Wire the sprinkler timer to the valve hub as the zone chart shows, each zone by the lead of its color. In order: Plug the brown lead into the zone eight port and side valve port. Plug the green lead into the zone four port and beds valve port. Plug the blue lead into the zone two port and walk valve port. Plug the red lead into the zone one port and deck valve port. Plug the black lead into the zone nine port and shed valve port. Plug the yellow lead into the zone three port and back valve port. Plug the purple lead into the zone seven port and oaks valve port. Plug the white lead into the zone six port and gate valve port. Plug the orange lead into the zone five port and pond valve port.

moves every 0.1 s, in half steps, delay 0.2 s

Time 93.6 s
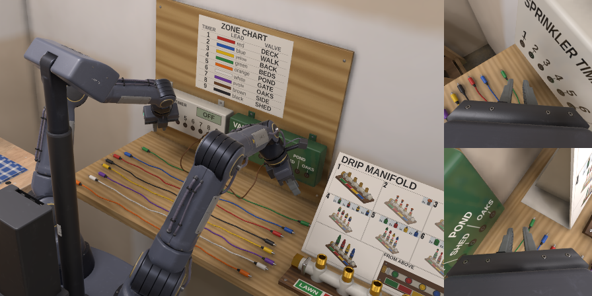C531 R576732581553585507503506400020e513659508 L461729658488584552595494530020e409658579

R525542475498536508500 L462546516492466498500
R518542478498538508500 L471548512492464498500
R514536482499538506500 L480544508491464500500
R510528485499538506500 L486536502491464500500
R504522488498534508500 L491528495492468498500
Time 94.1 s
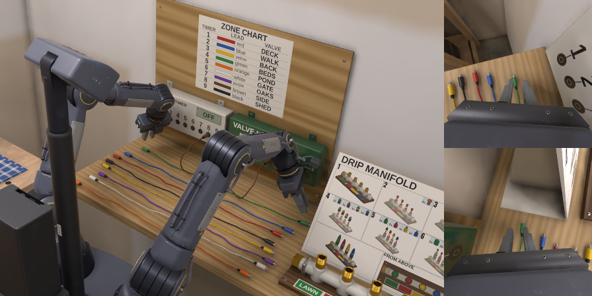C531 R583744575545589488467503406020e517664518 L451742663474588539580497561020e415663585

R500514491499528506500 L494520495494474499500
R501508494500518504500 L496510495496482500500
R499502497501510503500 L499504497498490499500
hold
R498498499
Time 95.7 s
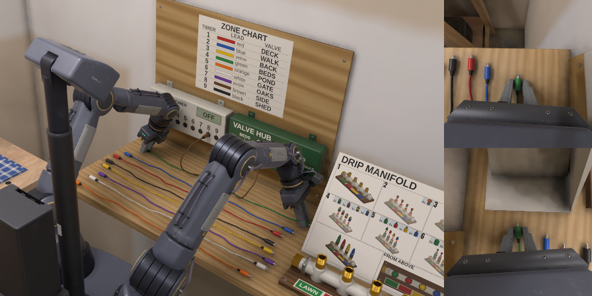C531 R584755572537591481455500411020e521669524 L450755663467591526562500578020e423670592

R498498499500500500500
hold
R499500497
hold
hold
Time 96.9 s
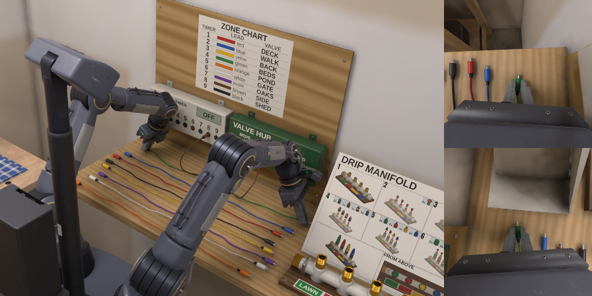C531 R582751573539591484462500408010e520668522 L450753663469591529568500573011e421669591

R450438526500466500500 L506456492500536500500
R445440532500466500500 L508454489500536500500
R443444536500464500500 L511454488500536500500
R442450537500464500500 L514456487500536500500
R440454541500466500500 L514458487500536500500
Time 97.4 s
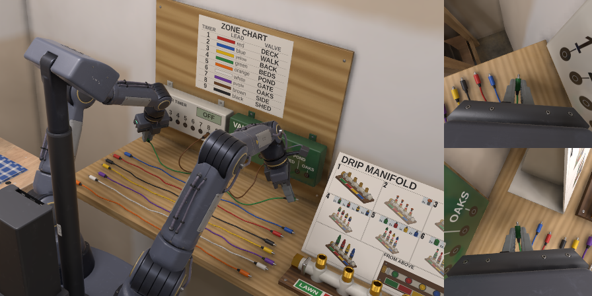C531 R568734581542591498497500400010e513660512 L452740661482591538590500544011e411662585

R437456544500466500500 L516458486500536500500
R436460545500466500500 L519460485500536500500
R434464549500464500500 L524460483500536500500
R436470550500464500500 L526462484500536500500
R436474553500464500500 L529464484501536498500
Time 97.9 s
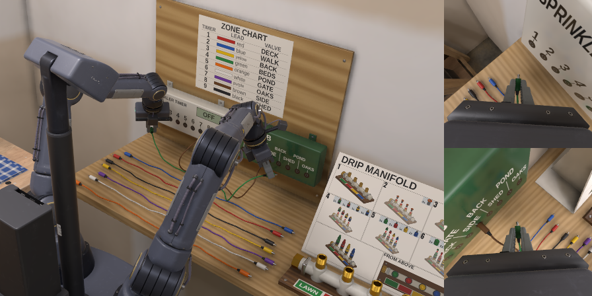C531 R553724592541591510526499403010e510658510 L457730658494591542599500514011e404659582

R437480555500466500500 L532468485501536498500
R441488557502466501500 L539476491500536500500
R444498559502464501500 L542484497500536500500
R454508553500464500500 L536498505500534500500
R463516549500464500500 L529506509500536500500
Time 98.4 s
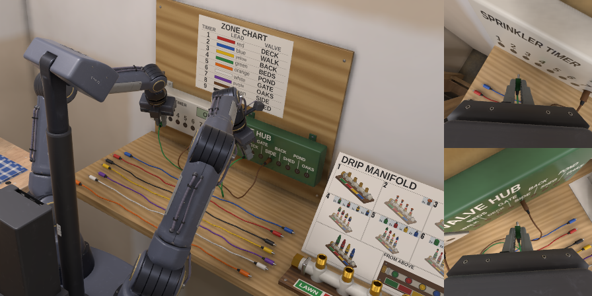C531 R536719607535591523557500417010e508659515 L466722655509591541598500479011e401658580

R481522537502466501500 L522510509500536500500
R493522526502468501500 L516508508501534498500
R500518513500474500500 L509506505501528498500
R499512506500482500500 L504504502500518500500
R499504502 L503500499500510500500
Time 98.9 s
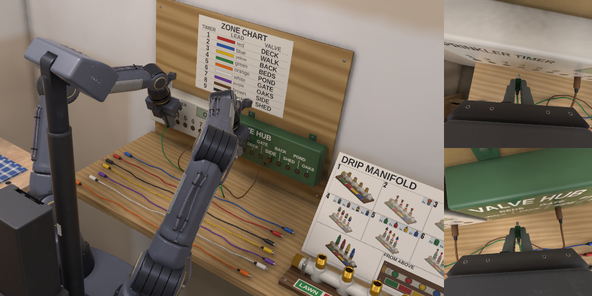C531 R530724619525591534581500441010e511662521 L473724657523590536585500447011e400661585

R501500498500498500500
hold
R499498497
R500498500 L500498500
R504496505503500499500 L503500504499498502500
R509496509 L507502508
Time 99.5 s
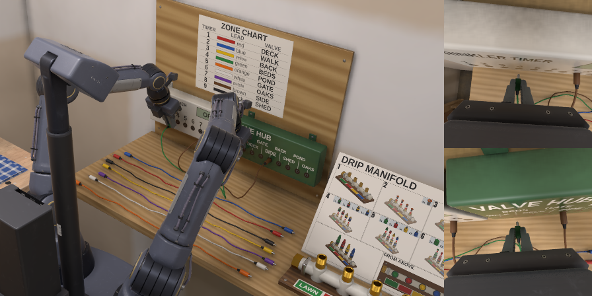C531 R530725619524591535583500444010e511663521 L473724658524590535583500444011e400661586

R511498513 L510500512
R509498514 L510498512
R509498514503500499500 L509498514503500499500
R510496515504500497500 L510498515505500498500
R515498519505500496500 L514498521506500497500
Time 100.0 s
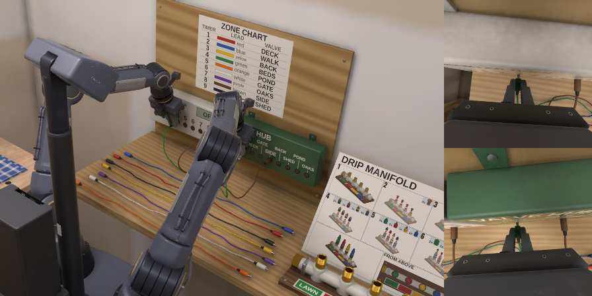C531 R532725622524591535583500444010e512664523 L475725661523591534583500444011e403663588

R516498522506500497500 L514498521
R516498522 L513498518
L509498514
hold
hold
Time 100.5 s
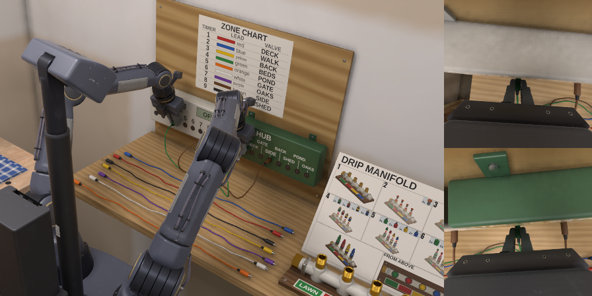C531 R533725624524591535583500445010e512666526 L476725662523591535583501444011e405664590

R504498505504500497500 L503498504504500497500
R498498495503500499500 L497498496501500498500
R497498494500500500500 L497498494500500500500
hold
hold
hold
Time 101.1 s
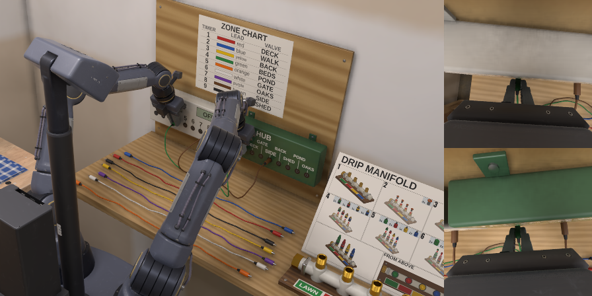C531 R533725624524591535583500445010e512665525 L476725662523591535583500444011e404663589

hold
R498498495500500500510 L497500496500500500510
hold
hold
hold
hold
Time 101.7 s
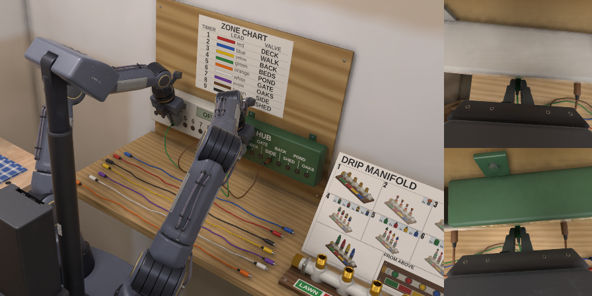C531 R533725624524590536583500445010e512665524 L476725662524590536583500444011e404663589

hold
R497496496500504500500 L499494497500496500500
R497490489500510500500 L495490493500488500500
R500482473500520500500 L486484488500480500500
R511476454500530500500 L475478483500470500500
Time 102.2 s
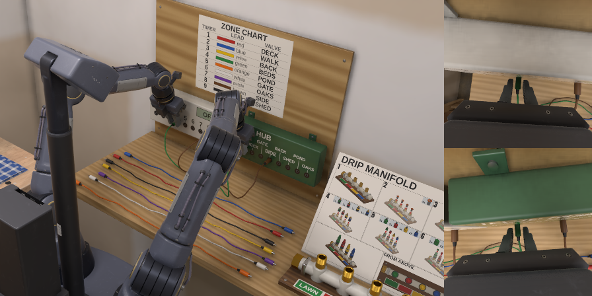C531 R533724623525590535582500443020e512664524 L476724662523591536584500446021e404663588

R521476439500536500500 L464476479500464500500
R531486428502538501500 L453482478500462500500
R537496425500538500500e503486459 L446490483500460500500
R542502427500538500500 L445500485500462500500
R545508431500538500500 L444510486500462500500
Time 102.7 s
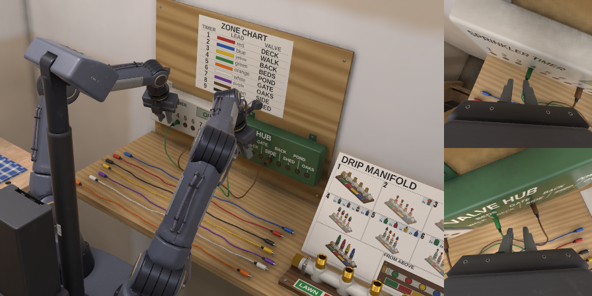C531 R539720606535590525558500419020e509659514 L465720657509591541598500478021e401659581

R545512431500538500500 L443516488499462502500
R544516433499538502500 L447520490499462502500
R546520434499538502500 L449526494500462500500
R547524436500538500500 L452532493500462500500
R547526436500538500500 L454534494500460500500
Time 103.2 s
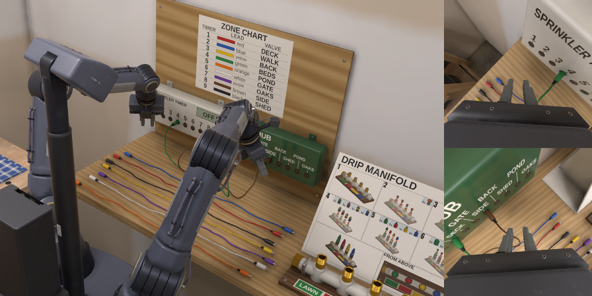C531 R551724588541591511526501403020e510657506 L450725654494591542599500514021e398657577

R543530439500538500500 L460538495500462500500
R542538441498538499500 L464542495500462500500
R542542445498538499500 L469544495500462500500e514508516
R538548450500538500500 L471546494500460500500
R532548456500538500500 L478546495500460500500
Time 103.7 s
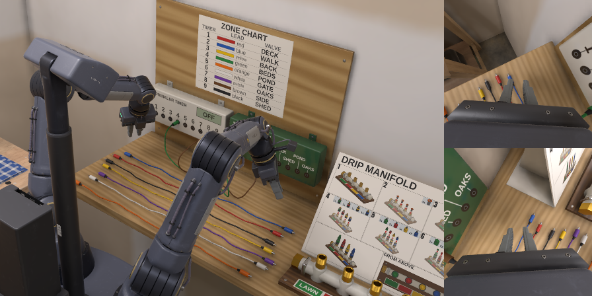C531 R563732573542590497493500400020e511657504 L441735653481591537589500545021e399657578

R525546466500538500500 L484540496500462500500
R515542476500538500500 L488532496500462500500
R509536482500538500500 L491526495500462500500
R504526488500532500500 L496518495502468501500
R501516494502522501500 L497512496500476500500
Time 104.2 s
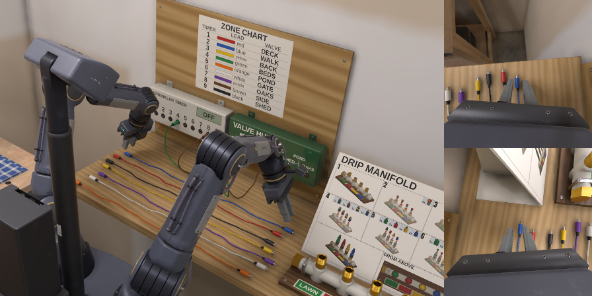C531 R570746564538590481455500411020e514660512 L436747653467591527564500577021e408660583

R500508496500514500500 L497506496500486500500
R499502497500506500500
hold
L498498499500500500500
R498498499
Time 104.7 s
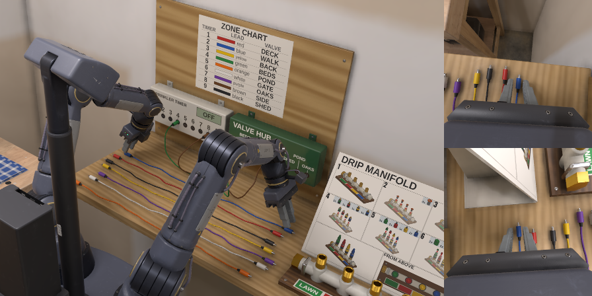C531 R570748563535591477444500417020e514662515 L435748652464591523554500584021e410662585

R498504499 L500506500
R496516498 L502516501
R496524498 L502524501500502500500
R498522499 L500524500501504498500
R499516497 L498516499
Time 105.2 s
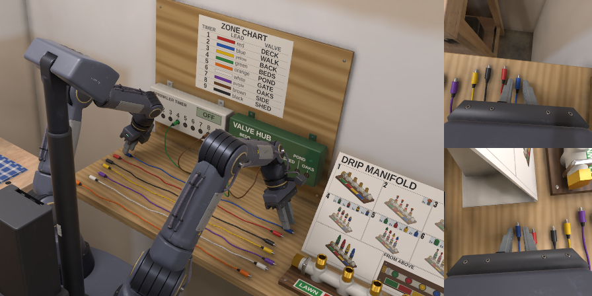C531 R570751563535591477445500417020e515662515 L436751653464591523554500584021e411662585

R499510497 L499508497
L499504497
R498502499
R498500499
R498498499500500500479 L500500500500500500479
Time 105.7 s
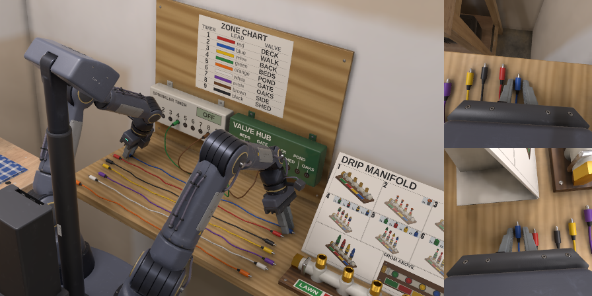C531 R570754563535591477445500417020e515663517 L436755653465591524556500583021e412663586

hold
hold
hold
hold
hold
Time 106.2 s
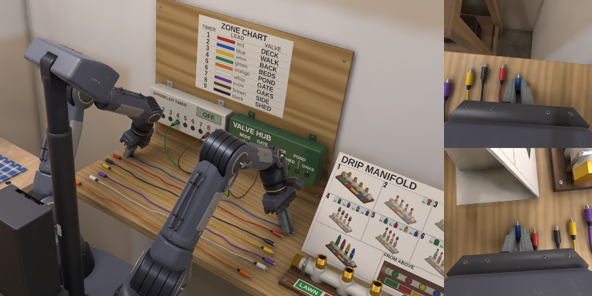C531 R570754563535591477445500417010e515663517 L436755653465591523555500583011e412663586

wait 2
R496488498500494500500 L499494497500508500500
R493476501500486500500 L499486497500516500500
R484456505500474500500 L501472498500524500500
R475440514500466500500 L503464499500532500500
R464432526500462500500 L503456499500538500500
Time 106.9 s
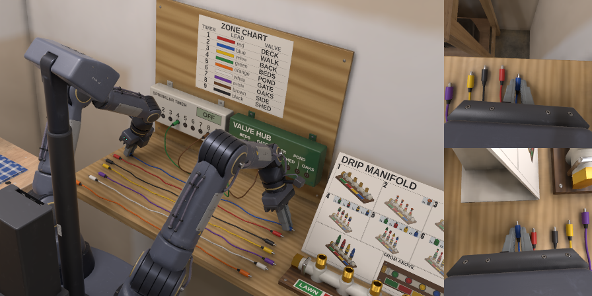C531 R568750564537591481454500411010e514661513 L436752653468591527564500577011e409661585

R455432538498462499500 L504454500500538500500
R449438546501462498500 L510452503500538500500
R446444551500462500500 L512452504500538500500
R447450554500464500500 L514454503500538500500
R444454559500462500500 L517454507500538500500
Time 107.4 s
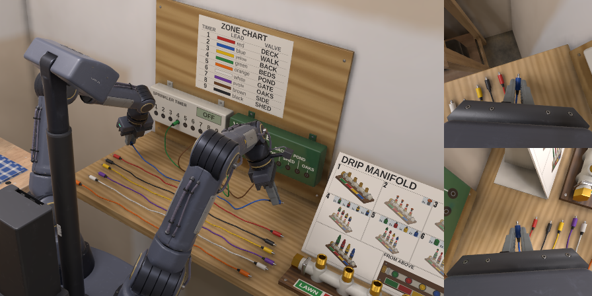C531 R556733574542591495488500401010e509657505 L438740653479591537587500549011e400658579

R442460562500462500500 L520454508501538498500
R444464563500462500500 L522458509500538500500
R442468567500462500500 L526460511500538500500
R443474570500462500500 L529462513500538500500
R442478571502462501500 L534466518500538500500
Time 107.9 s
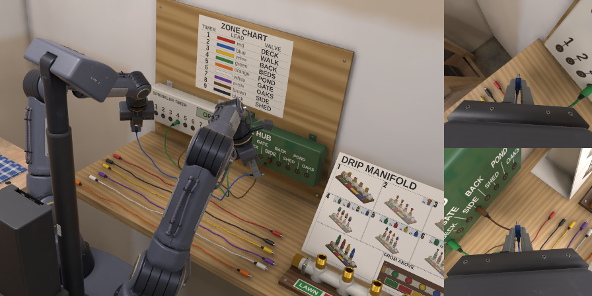C531 R543723590542591508520500402010e507656508 L444729656492591541598500518011e395657577

R444482572502462501500 L535472520500538500500
R448490574501460498500 L537482524501538498500
R453500572501462498500 L535492527501538498500
R461508565502462501500 L532500526500538500500
R473516556502462501500 L526508520500538500500
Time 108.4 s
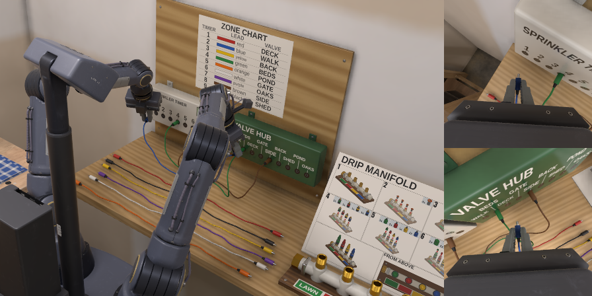C531 R528719610536591523554499416010e505659517 L453722662508591541598500482011e395658580

R485520542502464501500 L518508514503538499500
R491522529500464500500 L515508510503536499500
R499518515500472500500 L511506506500528500500
R501512507500482500500 L505502503500518500500
R501504503502490501500 L503500499500510500500
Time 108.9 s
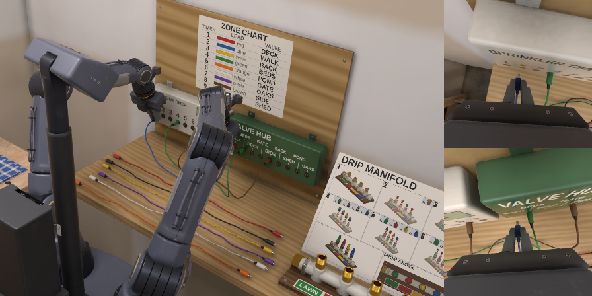C531 R523724623526591533579500439010e507663525 L459724667521591537587500450011e396661585

R501500498
L499498497
hold
R499498497 L499498497
hold
hold
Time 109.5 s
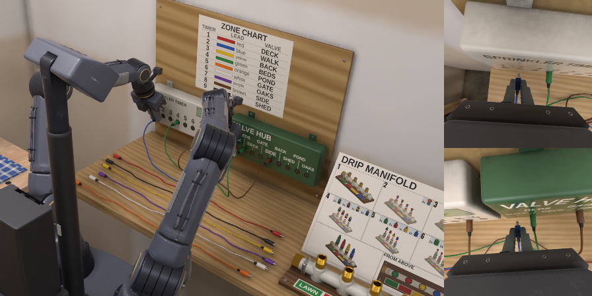C531 R523725624523591535583500444010e509664525 L459725667524591535583500445011e395662587

L500498496
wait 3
R505498503 L505498503
R511500508498500499500 L509500509500502500500
R512500511 L511500510
R510498512501500498500e509512514 L508498511
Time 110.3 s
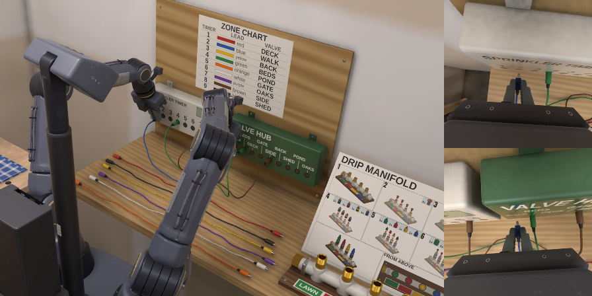C531 R524725625523591535583500444010e509664525 L460725668524591535583500445011e396662587

R510498512 L510496512503500499500
R510498515504500497500 L512498515504500497500
R513498518506500497500 L513498518504500497500
R515498519 L515498519505500498500
R512498515
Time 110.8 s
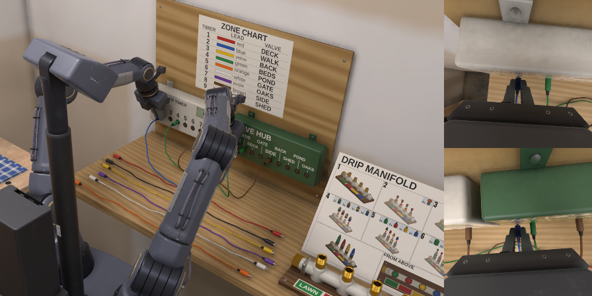C531 R526725628525590535583499444010e510667529 L462725671524590535583500444011e399664590

L510498515
L510498515505500496500
hold
R510500512 L510498512
R504500505503500499500 L504498505504500497500
R498500495500500500500 L499498497500500500500
